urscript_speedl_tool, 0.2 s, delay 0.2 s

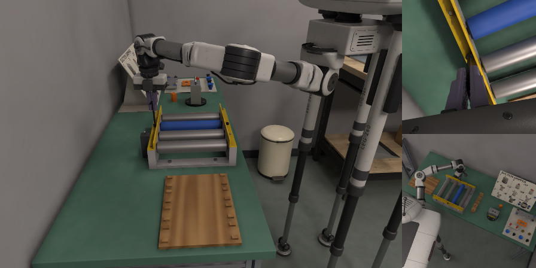R -182 390 949, 0 100 1, 99 0 -11, 5. Base. Camera 553, -1 47 88, 100 1 0

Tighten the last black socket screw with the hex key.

speedl(in_tool([-0.001, -0.001, 0.010, 0.00, 0.00, 0.00]), a=5)
rq_move(255)
set_base([0.000, 0.000, 0.00])
